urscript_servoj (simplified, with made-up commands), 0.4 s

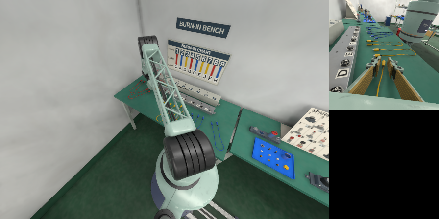R joints 39 77 69 -18 95 -12, 476 -501 837, -84 28 -46, 32 95 0, 26. Torso joints 224. Base. Camera 23 147 1648, 36 -52 -78, -82 -57 0
servoj([0.6852, 1.3390, 1.2098, -0.3206, 1.6533, -0.2022])
rq_move(217)
set_torso([0.224])
set_base([0.000, 0.000, 0.0000])

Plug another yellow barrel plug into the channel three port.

servoj([0.6851, 1.3477, 1.2061, -0.3210, 1.6415, -0.2004])
